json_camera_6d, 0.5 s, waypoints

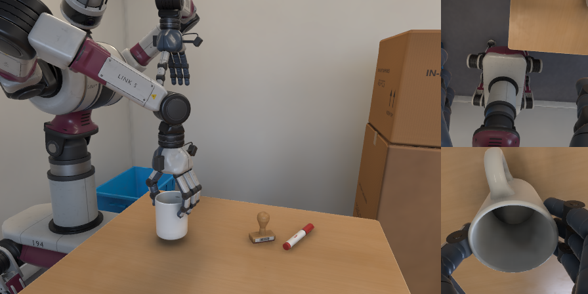R -117 137 761, -3 97 25, 90 13 -41, 73, tips 0 -47 145, 23 37 146, 0 44 147, -23 38 146. L -149 -198 951, -2 97 26, -26 24 -93, 126, tips 0 76 145, 23 -74 147, 0 -74 147, -23 -74 147. Camera 428, 2 -97 -26
{"right": {"position": [-0.117, 0.137, 0.761], "rotation": [0.432, -0.218, 0.875, 0.901, 0.133, -0.412], "gripper": 0.073, "thumb": [0.000, -0.047, 0.145], "index": [0.023, 0.037, 0.146], "middle": [0.000, 0.044, 0.147], "ring": [-0.023, 0.038, 0.146]}, "left": {"position": [-0.149, -0.198, 0.951], "rotation": [0.964, 0.090, -0.250, -0.265, 0.244, -0.933], "gripper": 0.126, "thumb": [0.000, 0.076, 0.145], "index": [0.023, -0.074, 0.147], "middle": [0.000, -0.074, 0.147], "ring": [-0.023, -0.074, 0.147]}}

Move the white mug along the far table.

{"right": {"position": [-0.115, 0.141, 0.771], "rotation": [0.430, -0.228, 0.873, 0.903, 0.125, -0.412], "gripper": 0.058, "thumb": [0.000, -0.030, 0.143], "index": [0.023, 0.028, 0.146], "middle": [0.000, 0.031, 0.146], "ring": [-0.023, 0.029, 0.146]}, "left": {"position": [-0.150, -0.198, 0.951], "rotation": [0.964, 0.090, -0.250, -0.265, 0.244, -0.933], "gripper": 0.126, "thumb": [0.000, 0.076, 0.145], "index": [0.023, -0.074, 0.147], "middle": [0.000, -0.074, 0.147], "ring": [-0.023, -0.074, 0.147]}}
